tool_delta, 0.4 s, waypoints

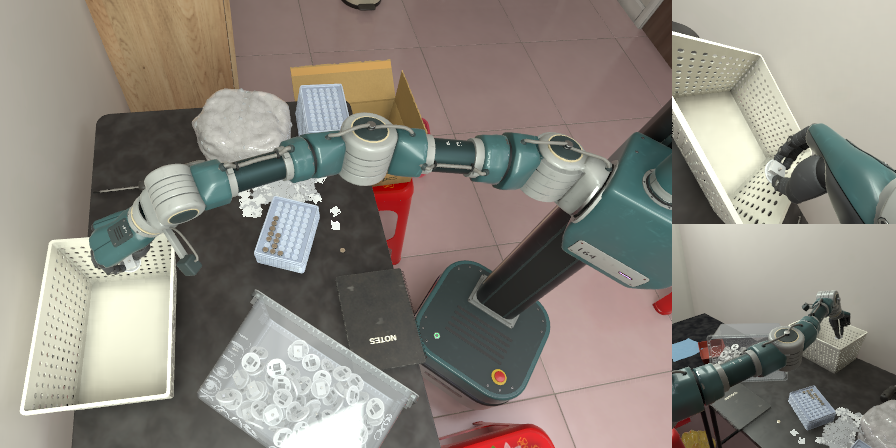R -294 779 347, -16 96 21, -87 -4 -49, 14, tips 14 31 125, 24 60 126, 7 59 124, -10 43 56, -22 42 51. Camera 949, 9 87 49, 100 -10 0

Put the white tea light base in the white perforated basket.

R519497567500500500486t503520494i498490497m500494498r500499500l500500500
